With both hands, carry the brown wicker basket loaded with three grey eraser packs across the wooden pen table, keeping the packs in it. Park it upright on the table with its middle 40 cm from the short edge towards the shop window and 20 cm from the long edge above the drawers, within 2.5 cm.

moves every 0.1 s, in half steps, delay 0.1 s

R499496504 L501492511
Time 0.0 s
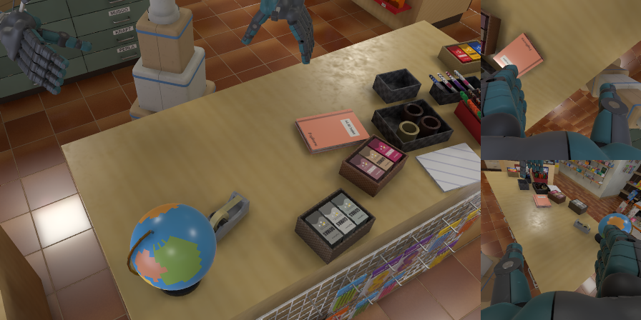C549 R389675488588544484491481402157t500404681i543593684m514593684r486593684l457593684e341659581 L531681521500600500403500526157t500597680i543407683m514407683r486407683l457407683e567590593

Lt500502499i500498499m500498499r500498499l500498499
L503494510t500510494i500490495m500490495r500490495l500490495
Lt500517488i500483490m500483490r500483490l500483490
Lt500524482i500476484m500476484r500476484l500476484
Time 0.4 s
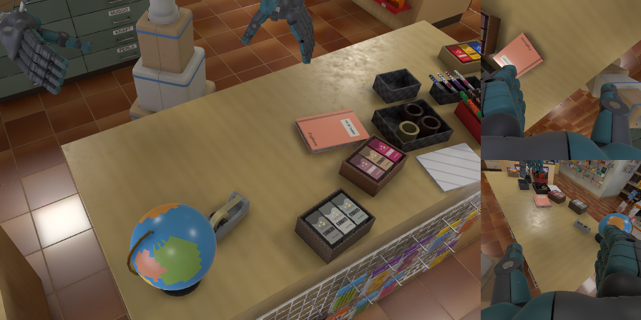C549 R389675488588544484491481402157t500404681i543593684m514593684r486593684l457593684e341659581 L531681521500600500403500526157t500602677i543399680m514399680r486399680l457399680e568591593

Lt500519485i500480486m500480486r500480486l500480486
Lt500515488
Li500494496m500494496r500494496l500494496
hold
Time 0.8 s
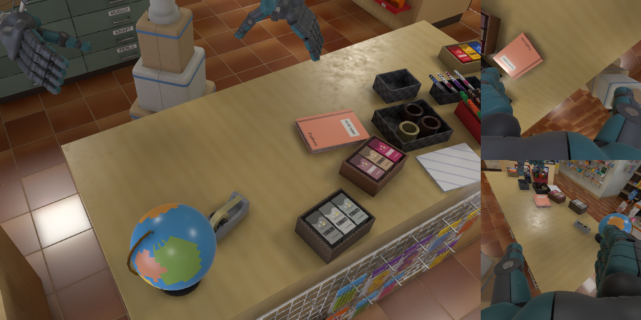C549 R389675488588544484491481402157t500404681i543593684m514593684r486593684l457593684e341659581 L531681521500600500403500526157t500621663i543380667m514380667r486380667l457380667e568591593

Lt500499500i500501500m500501500r500501500l500501500
R500500503 L507498495496496499500t500495504i500506503m500506503r500506503l500506503
R504504501 L515508474491490498500
R511510499 L523522452487484497500t500499501i500499500m500499500r500499500l500499500
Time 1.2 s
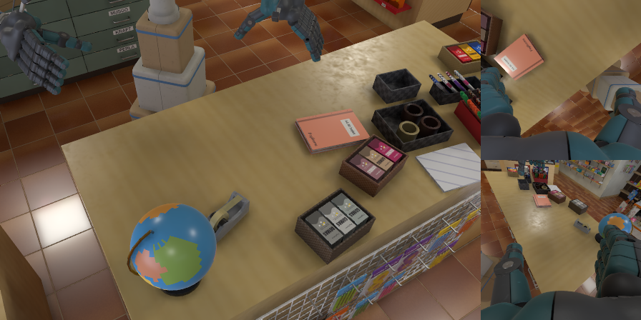C549 R390676488588544484491481402157t500404681i543593684m514593684r486593684l457593684e342659581 L533682518500600497403501523157t500619664i543384669m514384669r486384669l457384669e569599594

R517514495501500498500 L526532431482480496500t500496503i500500501m500500501r500500501l500500501
R518516494 L527538420478478496500t500499501i500503501m500503501r500503501l500503501
R517518495503500500500 L527538417478476496500t500498502i500502501m500502501r500502501l500502501
R514518498 L527536417478476493500t500493505i500504502m500504502r500504502l500504502
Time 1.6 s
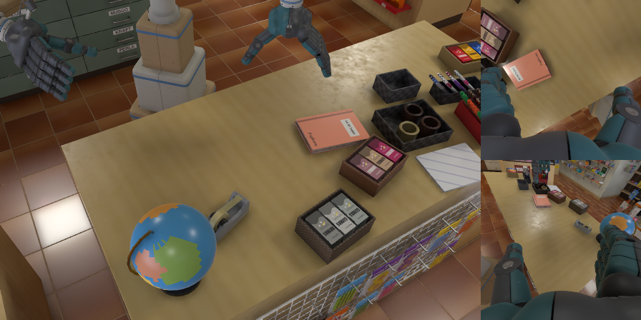C549 R394680486588544485492483402157t500404681i543593684m514593684r486593684l457593684e345658579 L539691501503599484400504506157t500617666i543385669m514385669r486385669l457385669e566627590

R514516498501502498500 L527536417478476493500t500485509i500506503m500506503r500506503l500506503
R515516497501502498500 L527536417478478493500t500499500i500501500m500501500r500501500l500501500
R517516495 L527536417477478494500t500496502i500503501m500503501r500503501l500503501
R517516495 L528538415477476494500t500507496i500498499m500498499r500498499l500498499
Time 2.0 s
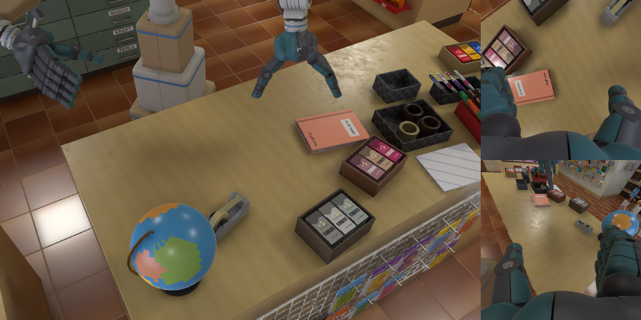C549 R397684484589543484491484402157t500404681i543593684m514593684r486593684l457593684e347658578 L545699481511595472401508489157t500611670i543388671m514388671r486388671l457388671e556644582

R517516495503500500500 L528538415478476493500
R517516495 L528536415476476492500
R517514495 L528534415475476493500
R517514498501500498500 L528534415475476493500
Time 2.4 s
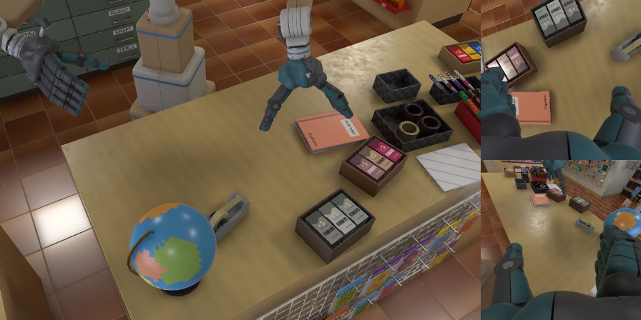C549 R401689481589543485491485402157t500404681i543593684m514593684r486593684l457593684e350655575 L551708462520590461405508470157t500616667i543387670m514387670r486387670l457387670e544654572

R516514500 L528536415476476492500
R513514500 L524530427479480494500
R510508500502502501500 L518522445484484495500
R506502505 L511508470488490496500
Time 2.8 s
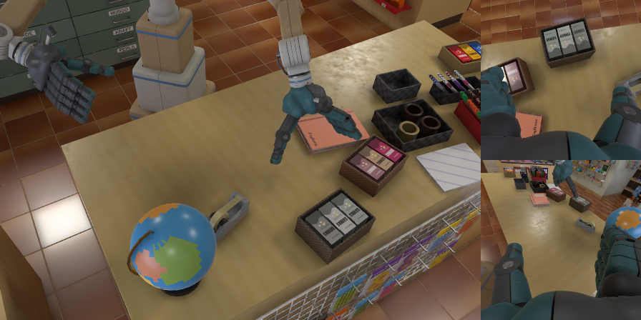C549 R404693480589543485490486401157t500404681i543593684m514593684r486593684l457593684e352653573 L556716446528584453411506456157t500617667i543387670m514387670r486387670l457387670e531656561

L503498492
R500494510
hold
L500496503498498499500
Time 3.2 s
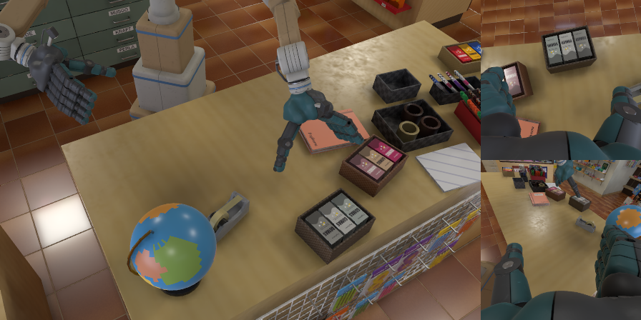C549 R405693480589543485490487401157t500404681i543593684m514593684r486593684l457593684e353653573 L557716444530582451411505454157t500617667i543387670m514387670r486387670l457387670e530657560

L499496502
hold
hold
Re503488487 Le491502485
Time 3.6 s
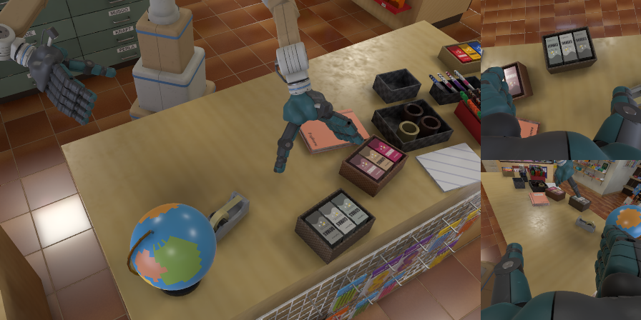C549 R405693480589543485490487401157t500404681i543593684m514593684r486593684l457593684e353653573 L557717444531582452412505453157t500617667i543387670m514387670r486387670l457387670e530657560

Re503494487 Le493504487
R499494507e501498488 Le493506487
Re501498488 Le494506485
Re501500488 L499492504e494508485
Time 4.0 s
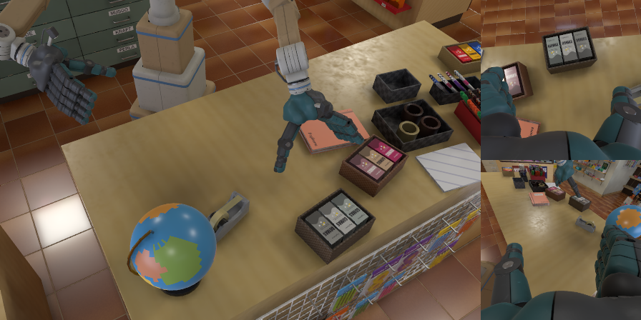C549 R405693480589544485490487401157t500404681i543593684m514593684r486593684l457593684e352657573 L557717444531582451412505453157t500617667i543387670m514387670r486387670l457387670e531659560

Re501502488 Le494508485
Re500504487 Le494510485
Re500506487 Le494514485
Re500508487 Le494516485
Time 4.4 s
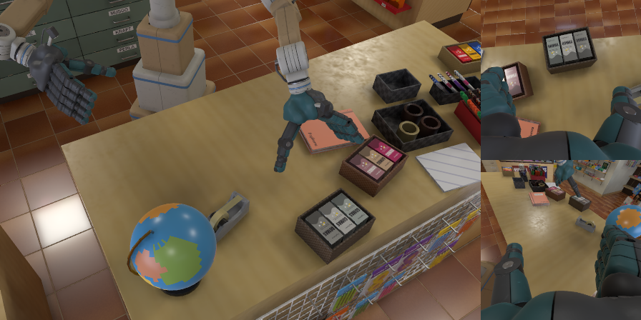C549 R405693480589544485490487401157t500404681i543593684m514593684r486593684l457593684e352662574 L557717444531582452412505453157t500617667i543387670m514387670r486387670l457387670e532662561

Re500510487 Le497516485
Re500512487 Le497518485
Re498514486 Le497518485
Re498516486 Le497520485
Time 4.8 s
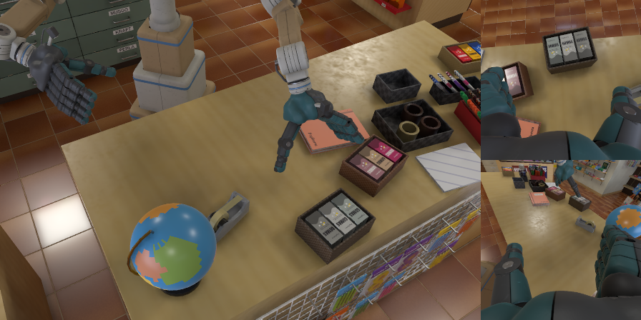C549 R405693480589544485490487401157t500404681i543593684m514593684r486593684l457593684e351668574 L557717444531582451412505453157t500617667i543387670m514387670r486387670l457387670e534667561

R499492504e500516484 Le498520483
Re500516484 Le498522483
Re498518483 Le496522482
Re498518483 Le496522482
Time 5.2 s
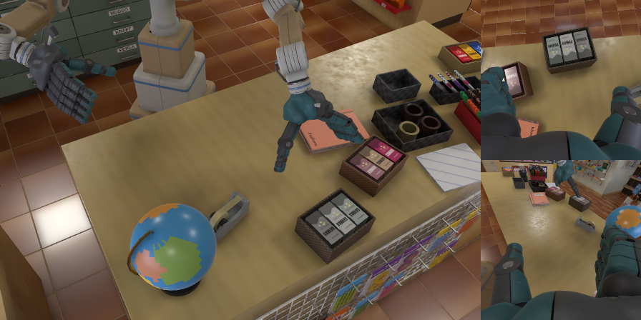C549 R405692480589544485490487401157t500404681i543593684m514593684r486593684l457593684e350675573 L557717444531582452412505453157t500617667i543387670m514387670r486387670l457387670e537672560

R499496504e498518483 Le496522482
Re498518483 Le496522482
Re498518483 Le496522482
Re498516483 Le496522482
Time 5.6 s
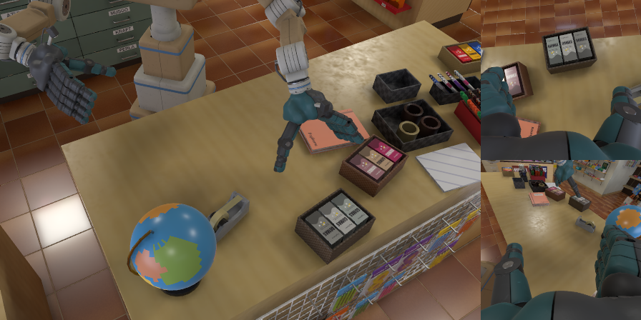C549 R405693480589544485490487401157t500404681i543593684m514593684r486593684l457593684e349683572 L557716444531582452412505453157t500617667i543387670m514387670r486387670l457387670e539677559

Re498514483 L499494502e495522481
Re498514483 Le495522481
Re498514483 Le495522481
Re498514483 Le495522483
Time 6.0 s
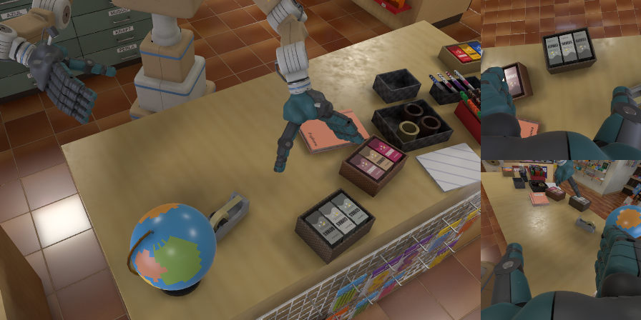C549 R405693480589544485490487401157t500404681i543593684m514593684r486593684l457593684e348689570 L557716444531582452412505453157t500617667i543387670m514387670r486387670l457387670e541681558

R499494504e498514483 L499494504e495522483
Re499514482 Le494522482
Re499514482 Le494522482
Re499514482 Le492522481
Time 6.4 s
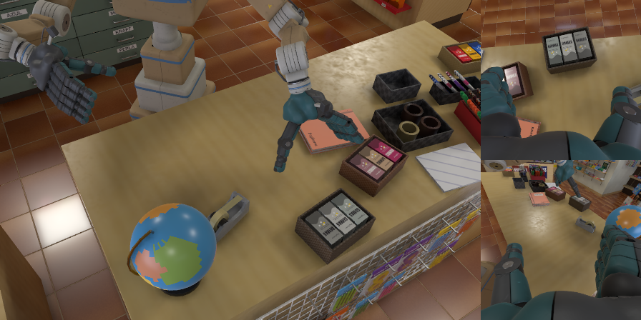C549 R405692480589544485490487401157t500404681i543593684m514593684r486593684l457593684e347694568 L557716444531582451412505453157t500617667i543387670m514387670r486387670l457387670e542685557

Re499514482 Le492524481
Re499514482 Le492522481
Re499512482 Le492522481
Re499512482 Le492522481
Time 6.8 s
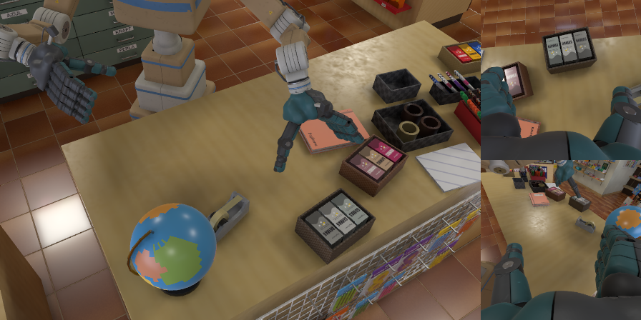C549 R405692480589544485490487401157t500404681i543593684m514593684r486593684l457593684e346700566 L557716444531582451412505453157t500617667i543387670m514387670r486387670l457387670e544689555

Re499512482 Le490522480
Re499512482 Le490524480
Re499512482 Le490524480
R499496502e499512482 Le490524480
